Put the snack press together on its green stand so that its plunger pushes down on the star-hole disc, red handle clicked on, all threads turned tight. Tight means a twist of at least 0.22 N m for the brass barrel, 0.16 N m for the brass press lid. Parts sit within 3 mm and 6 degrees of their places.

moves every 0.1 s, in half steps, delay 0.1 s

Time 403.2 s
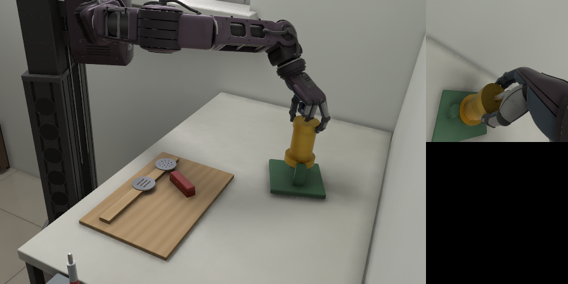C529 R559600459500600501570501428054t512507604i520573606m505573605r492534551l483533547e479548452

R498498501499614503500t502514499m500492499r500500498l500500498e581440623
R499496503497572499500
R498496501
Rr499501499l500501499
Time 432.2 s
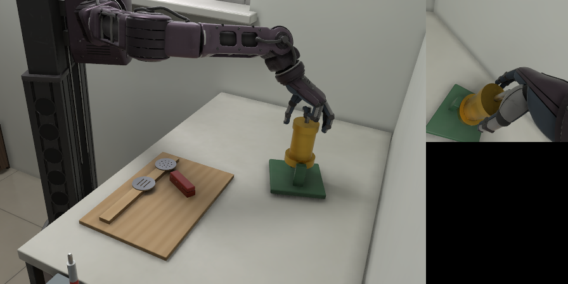C529 R559600458500600500597500477074t513496604i520582605m505582605r492534556l482533550e472552446

R484452487502488499500
R465458466502486499500
R437468445502480499500
R414480435503474501500
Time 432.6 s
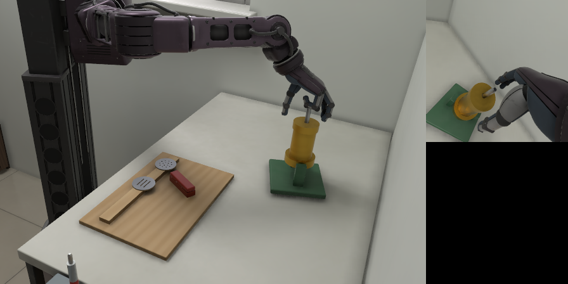C529 R555592454500600501599500488074t513496604i520582605m505582605r492534556l482533550e468550443

R397490435503470501500
R392498444503468501500
R390506455504468500500
R387514465504470500500
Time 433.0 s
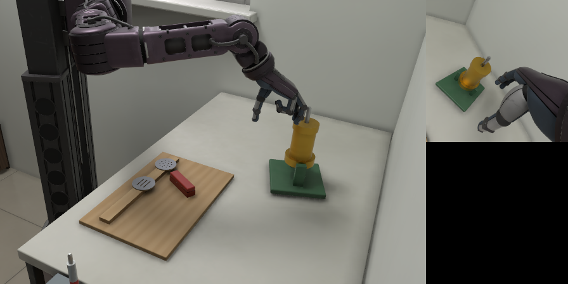C529 R536591442500600503600500508074t513496604i520582605m505582605r492534556l482533550e450556436

R385522477503470501500
R383530488503468503500e405550499
R383538499503468503500
R391548507503468503500
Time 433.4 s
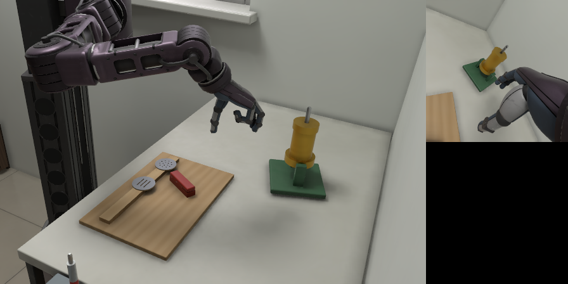C529 R514595437499600505596499528074t513496604i520582605m505582605r492534556l482533550e430564433

R398562515503470503500
R413572519504470505500
R435574519504474505500
R457570517501478504500
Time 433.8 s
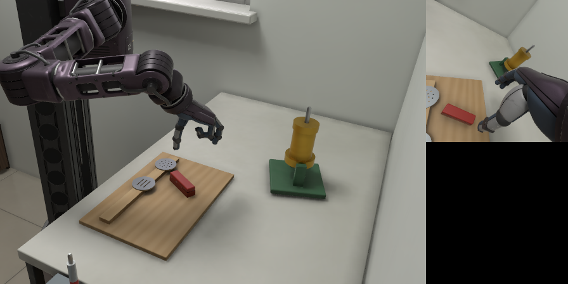C529 R495607440497600507588499547074t513496604i520582605m505582605r492534556l482533550e414573435

R478558511501484502500
R491544506501488502500
R499526503
hold
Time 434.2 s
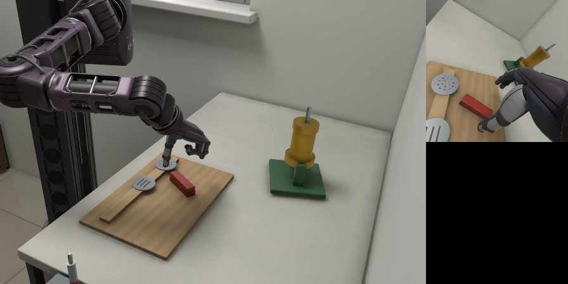C529 R490618441495600507583500556074t513496604i520582605m505582605r492534556l482533550e410575437

hold
R499498503500500500500
Rt500502500i500499500m500499500
R500512504500498500500t500513500i500488500m500488500
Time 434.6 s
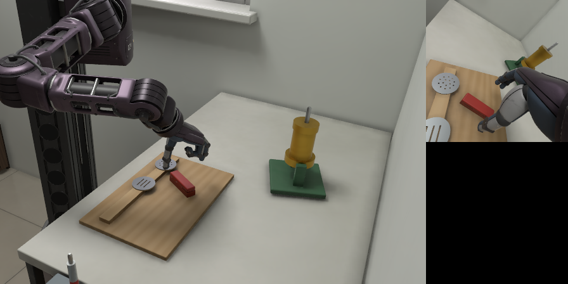C529 R490618441495600507583500556074t513496604i520582605m505582605r492534556l482533550e410574437

R500534506t500513500
R498548507500496500500t500513500i500489500m500488500
R498550505t500502500i500501500m500499500
R498544505t500508500i500497500m500496499r500500499l500500499
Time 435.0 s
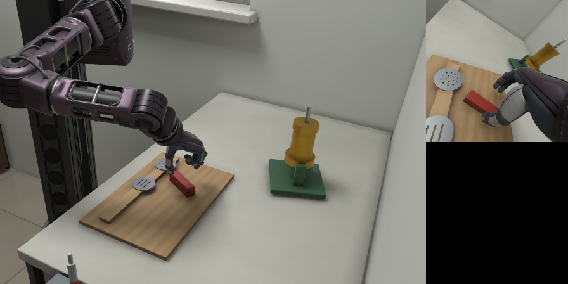C529 R490625442495600507582500558048t513510604i520570606m505570605r492534556l482533550e411575437

R498538505t500503500i500496500m500496500r500500499l501500500
R500530504t500507500i500496500m500496500l500500499
R500524504t500500501i500497500m500498500r500500501l500500501
R501514502t500506499i500497499m500497499r500500499l500499500
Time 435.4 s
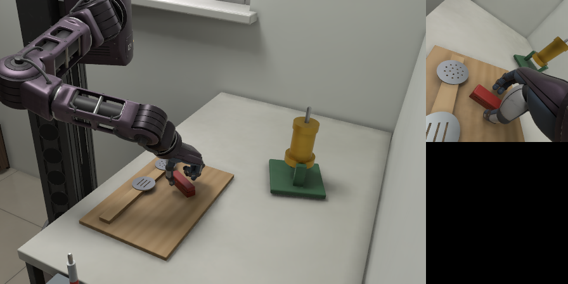C529 R490632442495600507582500558040t513515604i520567606m505566605r492534555l482533550e411575436

Rt500498500i500498500m500499500r500500501l500500501
R501500502
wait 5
R503500503
hold
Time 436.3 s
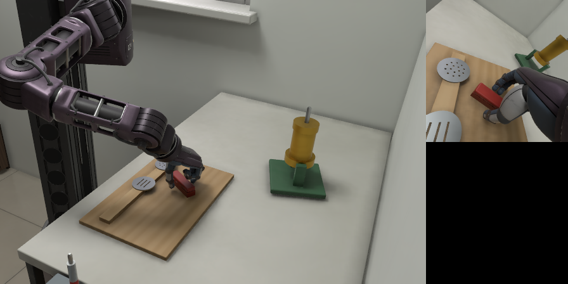C529 R490634443495600507582500558039t513513605i520565606m505565605r492534556l482533551e411575436

hold
hold
Rt500505500i500494500m500495500
hold
Rt500505500i500494500m500495500
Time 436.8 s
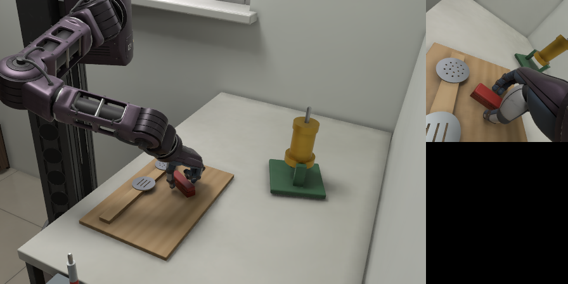C529 R490634443495600507582500558038t513514605i520564606m505564605r492534556l482533551e412575436

Rt500505500i500494500m500495500
Rt500505500i500494500m500495500
Rt500505500i500494500m500495500
Rt500505500i500494500m500495500
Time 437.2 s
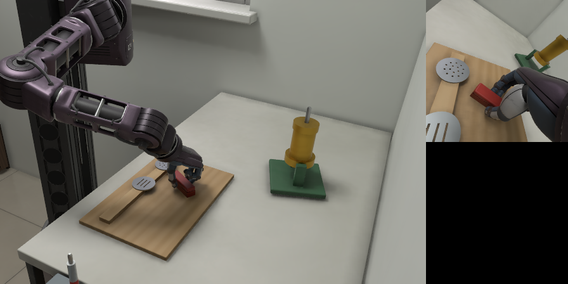C529 R490634443495600507582500558024t513520605i520556606m505557605r492534556l482533551e412575436

Rt500500499i500498500m500495500
Rm500497500
Rt501510497i499494498m500497498r500500499l500500499
Rt502519495i498490497m500495497r500500497l501500498
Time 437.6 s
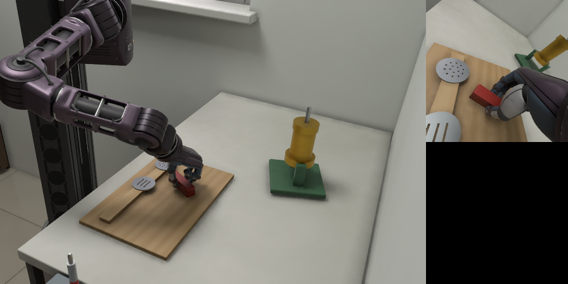C529 R490634443495600507582500558020t512520604i520553606m505553606r492534556l482533551e412575436

Rt502524493i498488496m499492496
R501494502l501500498
R501478502500502500500m499491496r500500498l501500498
R505458502500504500500r500500498
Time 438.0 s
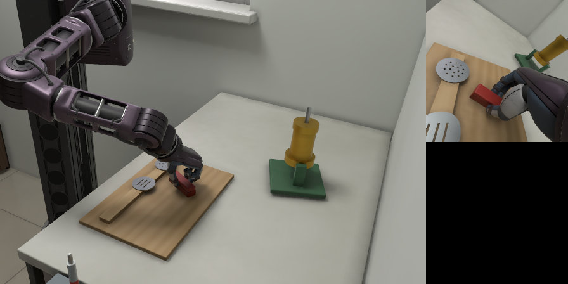C529 R490634443495600507582500558017t512523604i520552606m505553605r492534553l483533548e412575436

R519434505500512500500r500500498l500500498
R536418509500518500500
R558410516500524500500r500500498l500500498e529484491
R572414519500526500500e549480487
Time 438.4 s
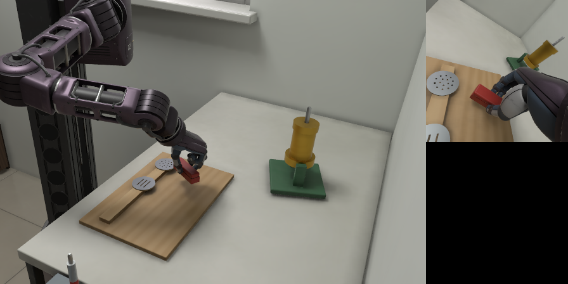C529 R493622443496600508586500552017t512523604i520552606m505553605r492534551l482533546e412573436

R584418521500526500500e563474486
R588424521500526500500t503521493i498487495r500501498l500501498
R593428523500526500500
R595434523500526500500
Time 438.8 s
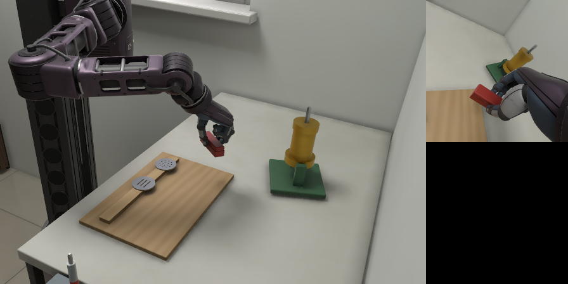C529 R508606447497600508593500536017t512523604i520552606m505553605r492534549l482533545e423568433

R596438524500526500500
R598440524499528498500i498488496r499501499l500501499
R600444525499528498500
R600448525499526498500
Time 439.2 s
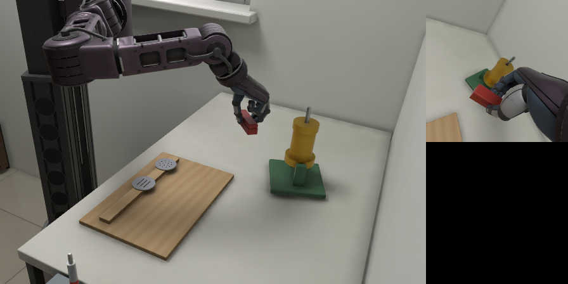C529 R527594451498600509598500519017t512523604i520552606m505553605r492535548l482534543e440560434

R600452525499526498500e595452529
R598458524497524499500
R586464522497522499500
R572476519500518500500
